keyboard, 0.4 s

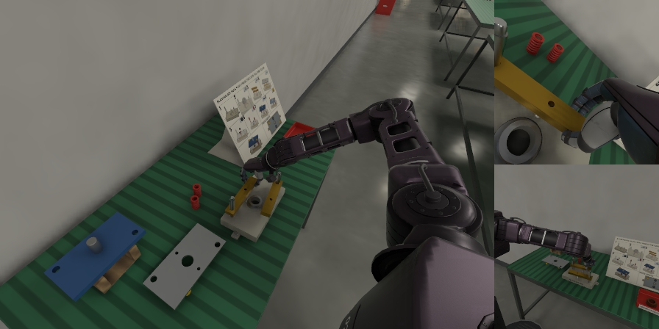R 47 617 557, 0 100 0, -86 -1 51, 24, tips 12 22 104, 20 58 105, 5 59 105, -9 35 47, -18 35 43. Base. Camera 1493, 4 69 72, 100 -5 0

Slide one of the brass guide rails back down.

> f6 w1 q1 x14
